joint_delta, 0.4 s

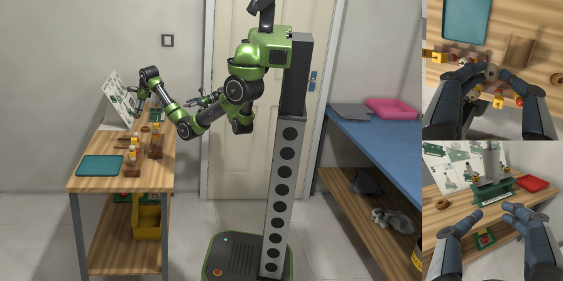R joints 61 7 101 77 -99 29, 502 -555 121, 93 -14 -34, -15 -99 0, 32, tips 0 -26 146, 12 24 147, -12 24 147. L joints -31 42 88 9 -94 138, 649 -84 212, 25 23 -94, 36 -93 -13, 22, tips 0 21 146, 12 -18 147, -12 -19 147. Torso joints 554. Base. Camera -45 1581 904, 16 -89 -42, -98 -20 4

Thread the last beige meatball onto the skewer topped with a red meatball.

R500500501500500500500t500500500i500500500m500500500 L414551398482557521485t500497499i500502499m500502500 B500500500
